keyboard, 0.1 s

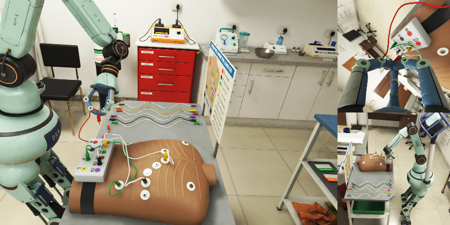R -213 406 654, -12 67 -74, 94 30 13, 1, tips 0 -9 132, 6 3 130, -7 6 133. Base. Camera 631, 3 50 86, 100 -6 0

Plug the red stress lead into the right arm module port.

> a3 f12 s1 x1
